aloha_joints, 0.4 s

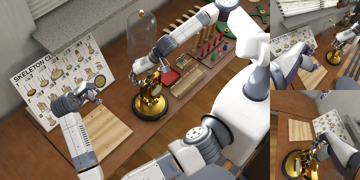R joints 97 22 -99 108 72 -52 40, 491 69 262, 0 -1 -100, 60 80 -1, 29, tips 15 24 124, 24 69 126, 6 68 125, -10 40 62, -22 40 55. L joints 48 68 -27 100 110 -77 12, 504 295 364, -24 -52 -82, -91 42 0, 21, tips 16 -22 124, 15 -72 126, 6 -43 74, -10 -40 66, -22 -39 59. Torso joints 718. Base. Camera -87 645 1322, 43 -40 -81, -70 -71 -2
[0.843, 1.188, -0.465, 1.740, 1.912, -1.335, 0.205, 0.22, 0.016, -0.022, 0.124, 0.015, -0.072, 0.126, 0.006, -0.043, 0.074, -0.010, -0.040, 0.066, -0.022, -0.039, 0.059, 1.701, 0.390, -1.719, 1.877, 1.253, -0.915, 0.699, 0.31, 0.015, 0.024, 0.124, 0.024, 0.069, 0.126, 0.006, 0.068, 0.125, -0.010, 0.040, 0.062, -0.022, 0.040, 0.055, 0.718, 0.000, 0.000, 0.000]

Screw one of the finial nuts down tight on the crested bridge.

[0.850, 1.185, -0.466, 1.737, 1.911, -1.341, 0.208, 0.22, 0.016, -0.022, 0.124, 0.015, -0.072, 0.126, 0.006, -0.044, 0.074, -0.010, -0.040, 0.066, -0.021, -0.039, 0.059, 1.547, 0.381, -1.539, 1.638, 1.803, -0.991, -0.431, 0.29, 0.015, 0.026, 0.124, 0.024, 0.067, 0.125, 0.007, 0.068, 0.125, -0.010, 0.040, 0.065, -0.021, 0.039, 0.059, 0.716, 0.000, 0.000, 0.000]
